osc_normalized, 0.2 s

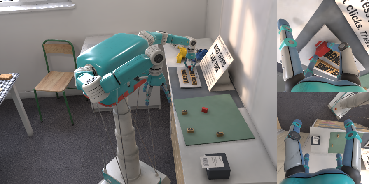R 446 -183 489, -1 0 -100, 0 100 0, 126, tips 0 -73 123, 72 0 123, 0 72 123, -72 0 123. L 72 787 41, 6 -8 -100, 79 61 0, 34, tips 0 24 123, 93 0 111, 0 -24 124, -91 0 113. Base. Camera 1110 -1042 1288, -55 60 -58, 77 63 -8

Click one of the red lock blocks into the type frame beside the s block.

[0.000, 0.000, 0.000, 0.000, 0.000, 0.000, -1.00, 0.000, 0.000, 0.000, 0.000, 0.000, 0.000, 0.000, 0.000, 0.000, 0.000, 0.000, 0.000, 0.004, 0.007, 0.002, 0.031, 0.031, -0.042, 0.71, 0.000, -0.041, -0.016, -0.022, 0.000, 0.015, 0.000, 0.072, -0.033, 0.017, 0.000, 0.009, 0.000, 0.000, 0.000]
